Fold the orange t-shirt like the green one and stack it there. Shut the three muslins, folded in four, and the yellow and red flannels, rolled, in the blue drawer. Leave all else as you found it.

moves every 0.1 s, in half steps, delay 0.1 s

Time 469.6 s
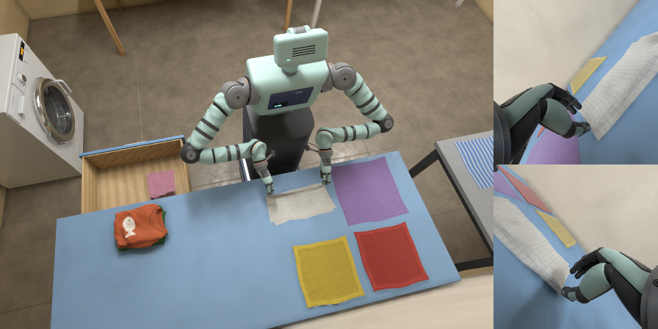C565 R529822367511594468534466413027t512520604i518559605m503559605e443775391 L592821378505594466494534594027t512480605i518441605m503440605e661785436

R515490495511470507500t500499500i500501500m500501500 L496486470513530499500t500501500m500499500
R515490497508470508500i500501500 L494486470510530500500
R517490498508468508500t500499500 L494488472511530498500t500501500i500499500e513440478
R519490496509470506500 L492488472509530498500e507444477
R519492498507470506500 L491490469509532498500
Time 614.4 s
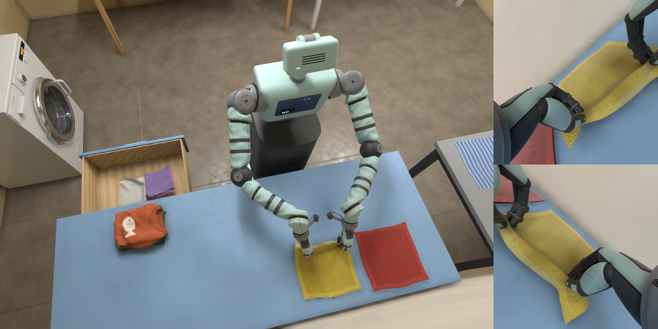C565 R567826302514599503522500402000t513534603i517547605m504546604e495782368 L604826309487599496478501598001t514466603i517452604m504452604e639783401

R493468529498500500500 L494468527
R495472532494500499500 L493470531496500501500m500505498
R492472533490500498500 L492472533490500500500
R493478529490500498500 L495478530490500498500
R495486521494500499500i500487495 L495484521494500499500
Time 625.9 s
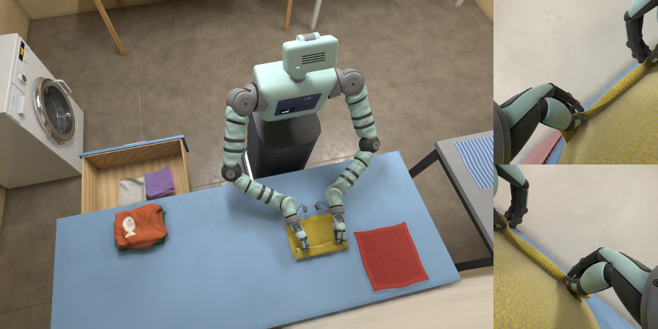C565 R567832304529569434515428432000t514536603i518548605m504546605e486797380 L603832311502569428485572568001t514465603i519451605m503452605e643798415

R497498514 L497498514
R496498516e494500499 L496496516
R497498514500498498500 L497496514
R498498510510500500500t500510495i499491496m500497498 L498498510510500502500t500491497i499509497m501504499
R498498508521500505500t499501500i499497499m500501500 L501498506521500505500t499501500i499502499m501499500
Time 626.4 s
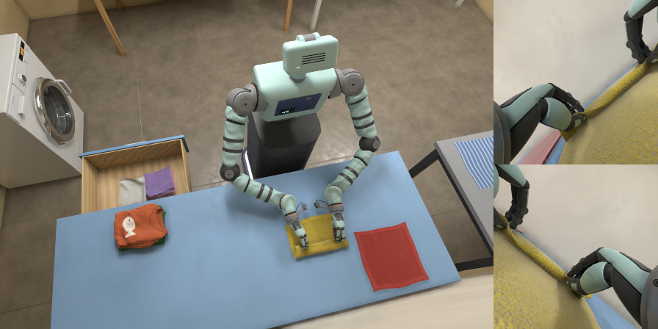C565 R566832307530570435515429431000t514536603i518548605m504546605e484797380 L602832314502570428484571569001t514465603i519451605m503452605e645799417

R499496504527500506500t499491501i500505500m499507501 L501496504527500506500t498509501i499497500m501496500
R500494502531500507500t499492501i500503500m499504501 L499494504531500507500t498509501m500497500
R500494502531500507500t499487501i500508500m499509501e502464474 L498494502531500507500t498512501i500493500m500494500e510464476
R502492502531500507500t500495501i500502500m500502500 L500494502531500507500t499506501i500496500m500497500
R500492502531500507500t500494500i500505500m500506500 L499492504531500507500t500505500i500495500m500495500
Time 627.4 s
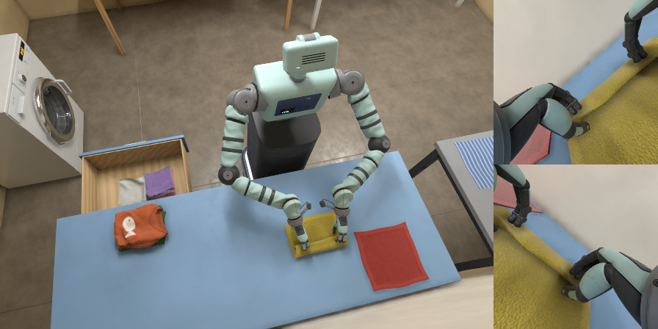C565 R566831309520596479522475406025t512520604i518558605m503558605e484783370 L602831316491596472479525594026t512480604i518441605m503441605e648785408

hold
hold
R500490500504502501500t500499500i500501500m500501500 L502492498506500499500t500502500i500499500m500499500
R499484494510502502500t500498500i500503500m500503500 L503486495512500501500t500503500i500497500m500497500
R501484486515502506500t500497500m500503500 L505482489518500504500
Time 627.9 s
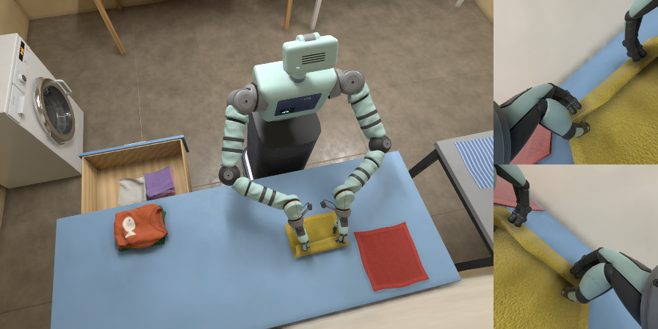C565 R566830308518597483521479404028t512519604i518560605m503560605e485781369 L602830316491597478479520596029t512481604i518440605m503440605e648783406

R505484479521500507500 L506484481523498505500t501503500i500497500m500497500
R506490473527500506500t500497500i500503500m500503500 L506488473526498504500t501503500i500498500m500497500
R507494471527500506500 L507494471528500504500t500503500i500497500m500497500
R506496475527500506500t500497500i500503500m500503500 L506496473527500506500
R505498479527500506500 L505498479525500508500t500502500
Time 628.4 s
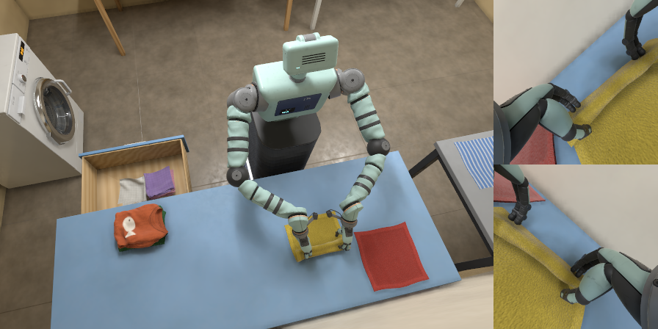C565 R567829301512599507522504402036t512515604i518564605m503564605e496773365 L604829309486599502478495597037t513485604i518436605m503435605e639775397

R503508486523500505500 L503508486521500505500
R501518494518500504500 L501518494518500504500
R500518500 L500518500
R499514504 L499514504
R499508506498500500500 L499508506
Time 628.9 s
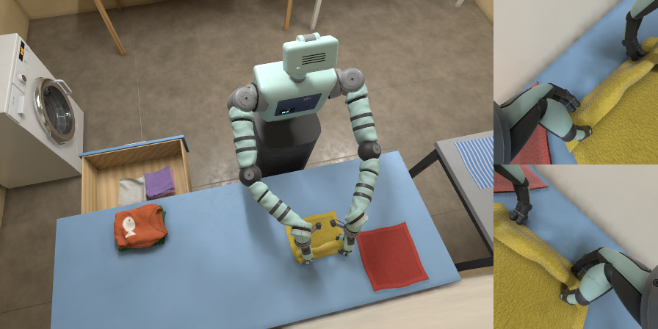C565 R568832299510598520521518404038t512514604i518565605m503564605e506772365 L604832307482597514478482596038t513486604i518436605m503436604e630773393

Lm500498501
Rm500501501 Li500499501
Lm500498502
Rt501499500i500501500m500503501 L501504504t500501501i500498501m500497502
R500494502i500502500 L503494505500500498500m500496502
R498484498502500502500t500497500i500504500m500505501 L505484503t500502500i500496500m500494502
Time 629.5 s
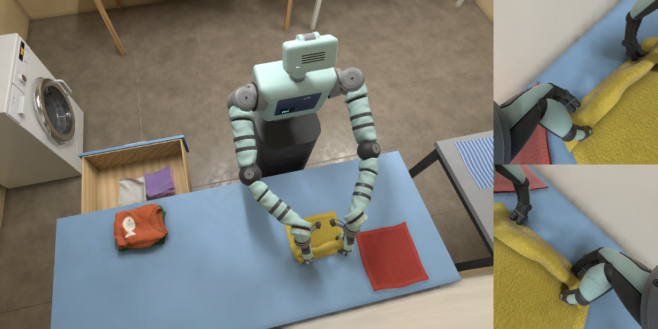C565 R568832299510598519522517404039t513514604i518565605m503565605e506772365 L605832307483598514478483596039t513487605i518435606m504435605e630773393

R494482490497500505500i500504500m500506501 L513482499497502495500i500496500m500494501
R493484484493500505500 L518484494494502492500
R492488482491500504500t500498500i500501500m500502500 L519488490494500492500t500502500i500499500m500499499
R489494483489500502500m500499500 L517492488493500494500m500501499
R492496490 L510494494495500497500m500502499
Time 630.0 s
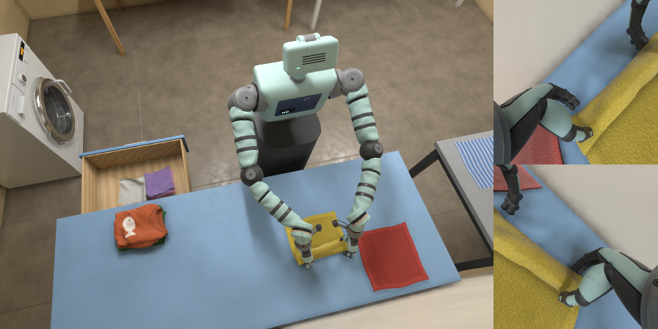C565 R566830294506599513521512403046t512511604i518569605m503570606e507770364 L609830304489599509478488597046t512489604i518431606m504430606e631771393

L502496500
hold
hold
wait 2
R497496505
R496496507 L501496506
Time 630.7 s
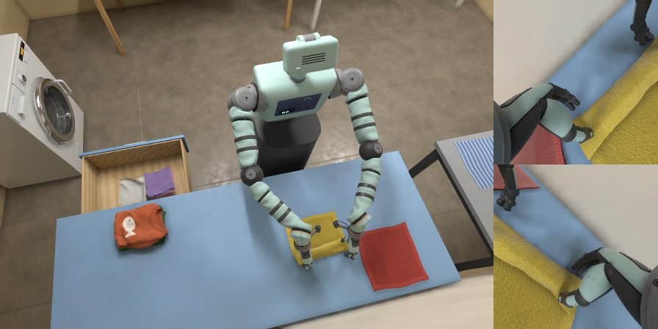C565 R566830293506599513521511403046t512510604i518569605m503569606e507770364 L610830303489599509478489597046t512490604i518431606m504432605e631771393

hold
hold
hold
R501506496496498501500t500503500i500499500m500499499 L498504508496500499500t500498500i500501500
R503514488494498501500t501508500i500495500m500497499 L497512512494502499500t501492500i500505500m500502500
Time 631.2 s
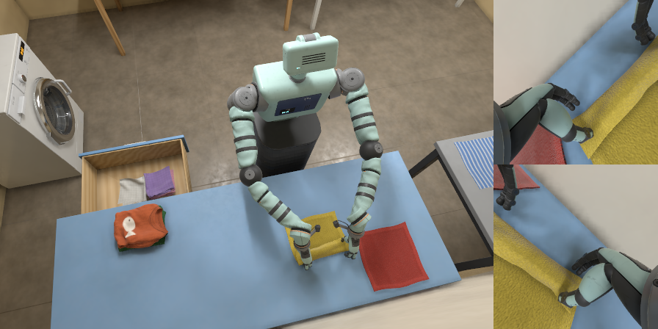C565 R565830293506599512521511403046t512510604i518569605m503569606e507771365 L610830303489599508478490597046t512490604i518431606m504432605e632772394

R504516493t500503500i500498500m500499500 L500518510t500497500i500501500m500501500
R502514500t500507500i500495500m500497500 L501518506t500492499i500505499m500503499
R499508506t500499500i500499500m500500501 L499508506t500501500i500502499m500501500
R496500509500500500500t500506500i500496500m500498500 L496500507t500496499i500505499m500501500e497494497
R496500509502500500500t501512498i500492499m500496499 L498498508502500500500t501491499i500507499m500503500e497494497
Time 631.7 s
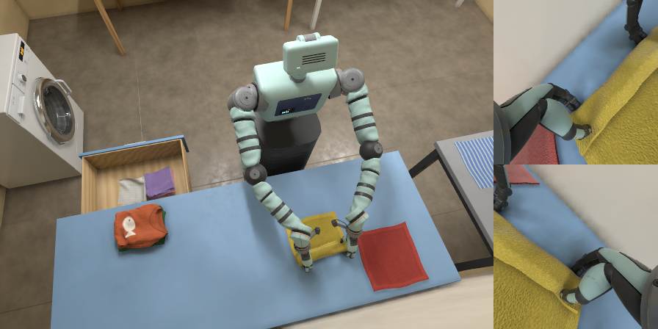C565 R566834292506599510522508403037t513516604i518564605m503567605e510772366 L609834305490599506479492597036t513484604i518436605m504434605e633774394

R496500507504500501500t501516496i500489498m500493498 L498498508504500501500t501485497i500510498m500505499
R498498508t501515496i500490498m500493499 L498498508t501486497i499509498m500506499
R498498510502500500500t501511497i500492498m500494499 L498498508502500500500t501488497i499508499m500505499
R496498509504500501500m500496500 L498498508504500501500t500492498i500506499m500505499
R496496507t500506499i499495499m500496500 L498496508t500494499m500504500
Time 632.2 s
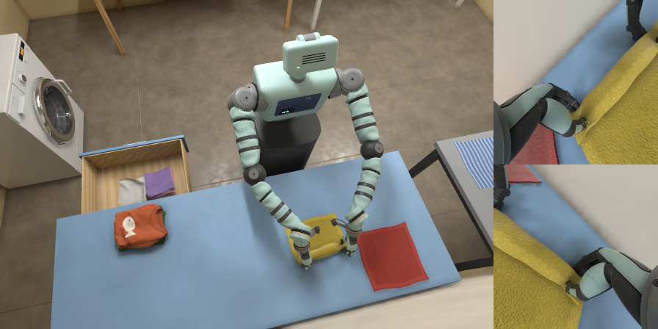C565 R566834293505599513522511403013t514531601i518553603m504559604e510772365 L609834306489599509479489597014t514470601i517447603m504440604e633773395

R498494508496500499500m500496500 L500496510496500499500t500494499i500505499m500504500
R497494512490500498500t500507498i500495499e472500496 L499494512488500497500i500506499m500503500
R497494514484500496500t501507498i500494499m500496499 L497494512482500496500t500494499i500507499m500504500
R495494511481500496500t501507498i500494499 L497496512481500496500
R497496512481500496500t501507498i500494499m500496500 L497494512481500496500t500493498i499507498m500503500
